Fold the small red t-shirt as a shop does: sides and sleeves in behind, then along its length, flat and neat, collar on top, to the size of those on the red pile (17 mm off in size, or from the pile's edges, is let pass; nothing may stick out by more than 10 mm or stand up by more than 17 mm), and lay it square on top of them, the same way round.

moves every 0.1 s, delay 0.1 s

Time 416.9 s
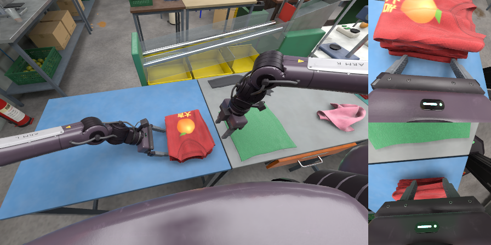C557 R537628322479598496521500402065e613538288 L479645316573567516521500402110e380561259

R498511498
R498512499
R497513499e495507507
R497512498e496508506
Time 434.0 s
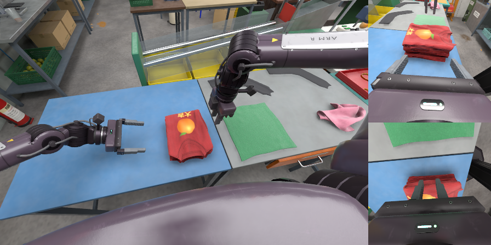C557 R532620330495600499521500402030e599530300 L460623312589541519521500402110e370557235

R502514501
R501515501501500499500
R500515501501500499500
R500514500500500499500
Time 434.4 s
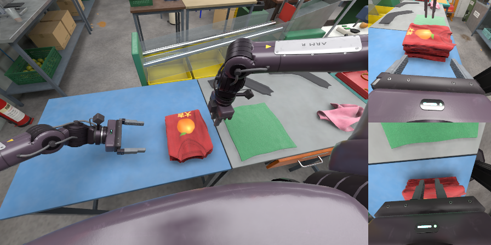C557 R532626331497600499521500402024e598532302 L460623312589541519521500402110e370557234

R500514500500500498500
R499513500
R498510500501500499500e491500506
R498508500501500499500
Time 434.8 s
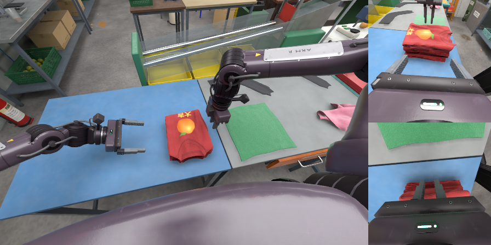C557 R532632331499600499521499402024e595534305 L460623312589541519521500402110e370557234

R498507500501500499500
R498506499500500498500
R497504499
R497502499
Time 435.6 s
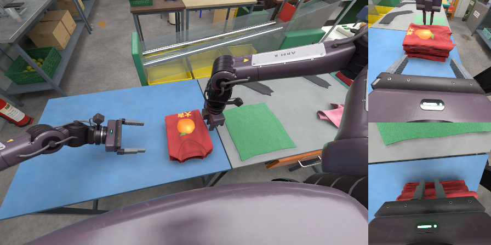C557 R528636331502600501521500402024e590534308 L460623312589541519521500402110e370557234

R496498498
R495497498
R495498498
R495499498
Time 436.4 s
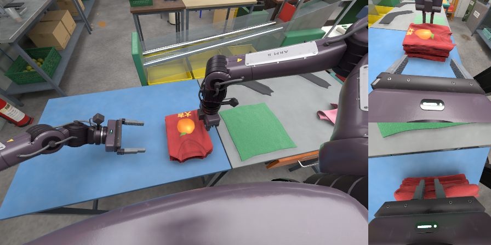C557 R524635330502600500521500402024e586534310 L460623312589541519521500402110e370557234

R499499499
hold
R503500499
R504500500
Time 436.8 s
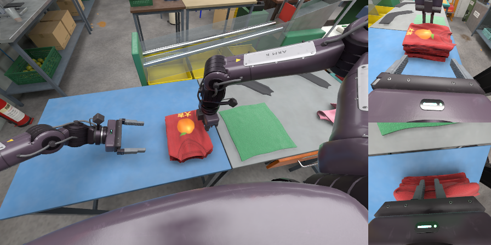C557 R523635330502600500521500402024e586534310 L460623312589541519521500402110e370557234

R506499500
R507498501
R509498501
R510497501500500500536
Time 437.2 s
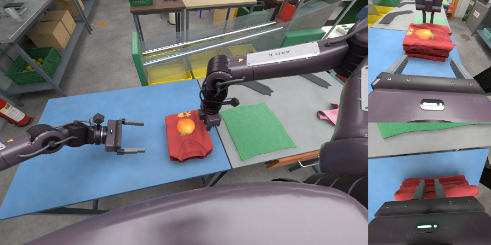C557 R526635331501600500521500402024e589534309 L460623312589541519521500402110e370557234

R509495500
R508492500500500501500
R507490500500500502500
R506489499499500502500
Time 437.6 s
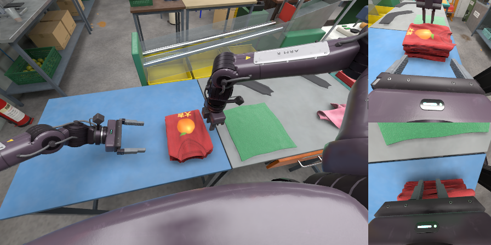C557 R529633331500600500521500402045e593533306 L460623312589541519521500402110e370557234

R504488498499500502500
R502487498500500502500
R501486497e503493496
R500486497500500501500e503492496
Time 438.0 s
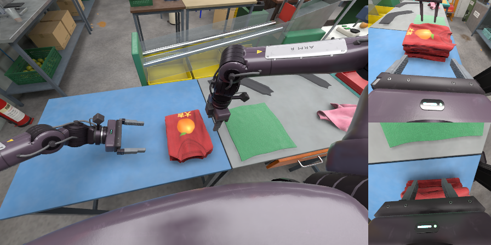C557 R531627331497600500521500402060e596532303 L460623312589541519521500402110e370557234

R499486497500500501500
R499487496499500501500
R499488497499500501500
R498490497
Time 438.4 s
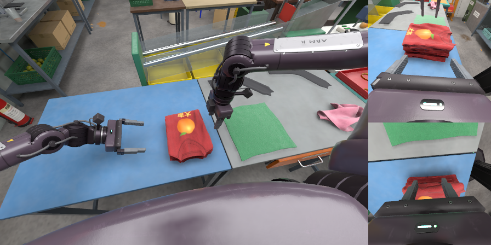C557 R530621330496600499521500402060e598530302 L460623312589541519521500402110e370557235

R499494498500500501500
hold
hold
R494500498500500500470
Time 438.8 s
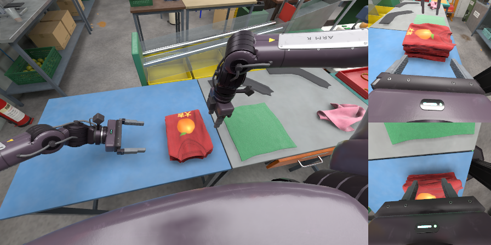C557 R530619329495600499521500402060e598529301 L460623312589541519521500402110e370557235

R488500496500500499500
R486501495
R486502495501500499500
R488504495
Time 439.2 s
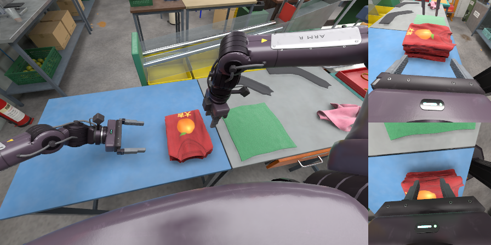C557 R525620328496600499521500402037e593529305 L460623312589541519521500402110e370557234

R489505496500500499500
R491506497
R493507497
R496508498501500499500
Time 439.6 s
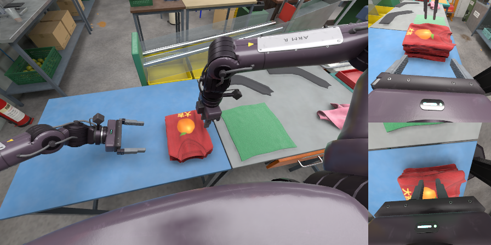C557 R520623327497600499521500402030e589529308 L460623312589541519521500402110e370557234

R498507499
R499508499e494499503
R500508499e495502503
R501507499e499503502
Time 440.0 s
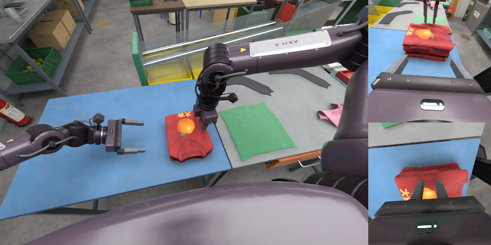C557 R519626327499600500521500402030e586530309 L460623312589541519521500402110e370557234

R502507499
R501506499
R501505499
R501504499
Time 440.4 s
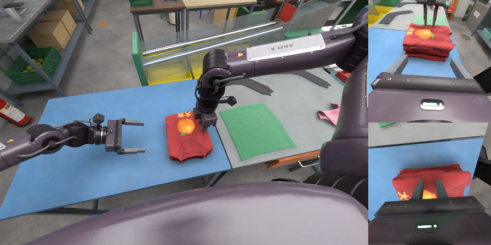C557 R519630327498600500521500402030e586531309 L460623312589541519521500402110e370557234

R501503499
hold
hold
hold
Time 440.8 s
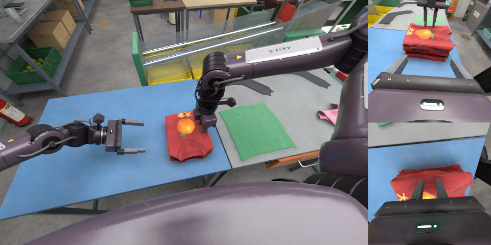C557 R519631327498600500521500402030e586532310 L460623312589541519521500402110e370557235

R501498499
R501496499
R501493499
R501491499500500500530
R502489500
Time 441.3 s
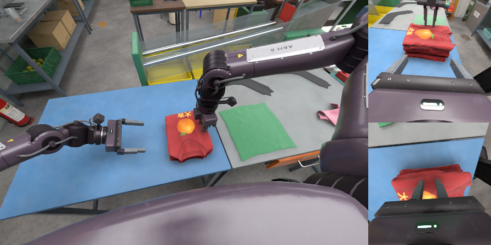C557 R519629327498600500521500402030e587531309 L460623312589541519521500402110e370557234

R504488500500500501500
R505487500
R507488500499500501500
R509490501499500501500
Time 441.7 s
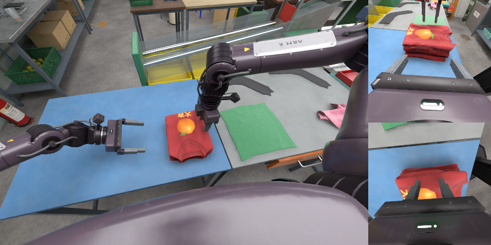C557 R521623327497600500521500402060e590529307 L460623312589541519521500402110e370557235

R512492502500500501500
R513493502500500501500
R514494503
R514496503500500501500
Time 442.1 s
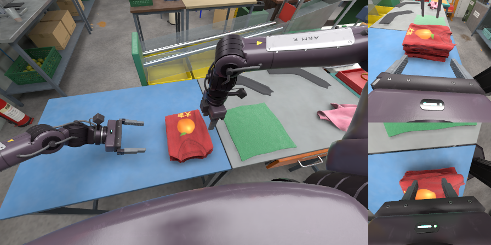C557 R525620328496600499521500402060e595529303 L460623312589541519521500402110e370557235

R512498502
R508499501
hold
hold
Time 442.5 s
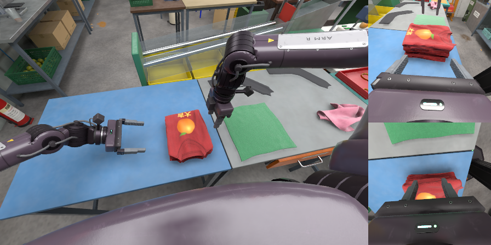C557 R530619329495600499521500402060e598530301 L460623312589541519521500402110e370557235

hold
hold
R503497498500500501540 L498496498500500502500
R506494497500500502540 L495493496499500504500
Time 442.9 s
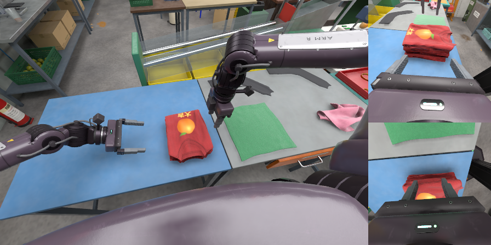C557 R530619329495600499521500402060e599530301 L460623312589541519521500402110e370556234

R507492497500500502540 L494491495499500506500
R508491496499500502540 L494490495499500507500
R510490495499500502532e509497490 L492489495498500507500
R511489496500500502500 L491489495498500508500
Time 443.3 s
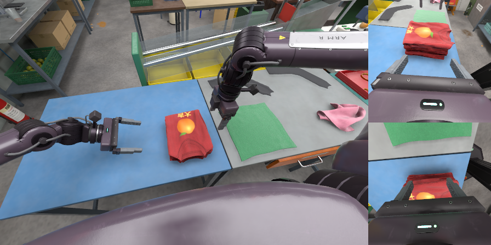C557 R533616328492600498521500402099e604530296 L457619311585549518521500402110e369553231

R511488496500500502500 L491487494498500509500e499489496
R512488495499500503500 L490486494498500509500
R512487495499500503500 L489486494498500510500
R512487495499500502500 L490487494498500510500
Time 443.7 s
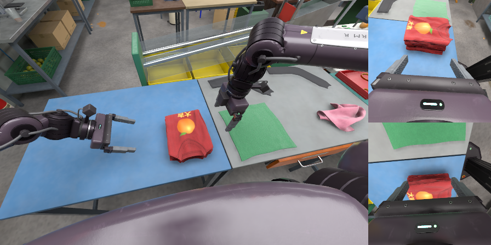C557 R538611327488599497521500402110e610531290 L452614308577561517521500402110e369549228

R512487495500500503500 L490486494498500510500
R512487495500500503500e510501486 L490487494498501509500
R511487496499500502500e507497489 L490487494498501509500
R510489496499500502500e507500490 L491488494498500508500
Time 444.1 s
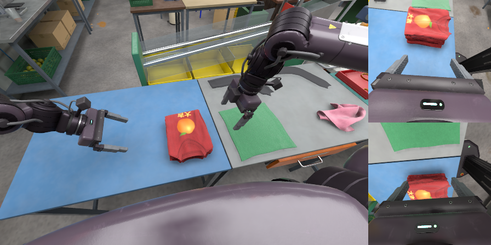C557 R543605325484599497521500402110e615532284 L447608306568572515521500402110e369546227

R510490496499500502500e507504491 L492489494498500508500
R509491495500500502500e506504491 L493490495499500507500
R507492496500500502500e504502493 L494491496499500506500
R505493497e502500496 L494493496499500505500
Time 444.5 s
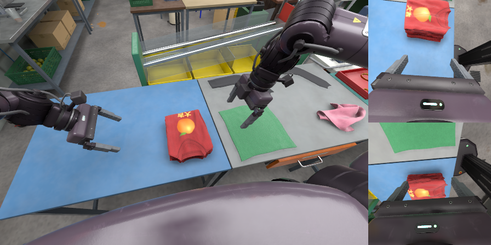C557 R547601324480598496521500402110e618533279 L443603304559580513521500402110e369544227

R503496498e500499499
L499498499
R500499499
hold
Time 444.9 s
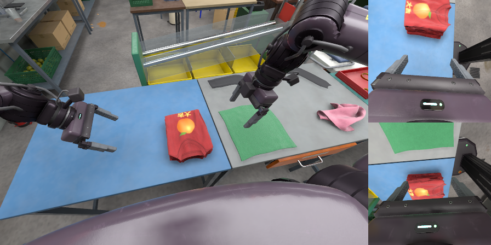C557 R548599323480598496521500402110e618533278 L442602304556582512521500402110e369543227

hold
hold
hold
hold
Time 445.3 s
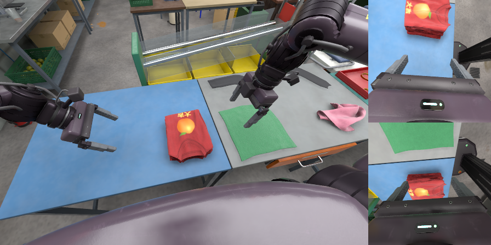C557 R548599323480598496521500402110e618533278 L442602304556582512521500402110e369543227

hold
hold
hold
hold
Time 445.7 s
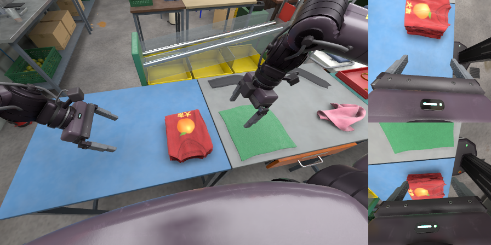C557 R548599323480598496521500402110e618533278 L442602304556582512521500402110e369543227

done
